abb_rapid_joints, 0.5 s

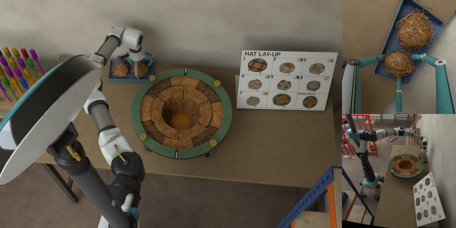R joints 92 45 108 52 -97 -69 -15, 222 -876 25, 2 -11 -99, 13 -98 12, 86, tips 0 -49 200, 43 24 200, -43 25 199. Torso joints 312. Base. Camera -245 236 1748, 13 -46 -88, -97 -23 -2
MoveAbsJ [91.9,45.2,107.7,52.4,-97.0,-69.5,-14.8], vmax, fine, tool0;
g_MoveTo 85.7;
Set_thumb [0.0,-49.3,199.5];
Set_index [42.5,24.5,199.6];
Set_middle [-42.7,24.6,199.4];
Set_torso [312.0];
Set_base [0.0,0.0,0.0];

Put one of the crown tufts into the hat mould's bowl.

MoveAbsJ [91.9,45.3,108.0,52.3,-97.2,-69.2,-14.7], vmax, fine, tool0;
g_MoveTo 61.1;
Set_thumb [0.0,-35.2,199.5];
Set_index [31.2,17.8,199.6];
Set_middle [-31.4,17.9,199.4];
Set_base [-0.1,0.1,0.0];
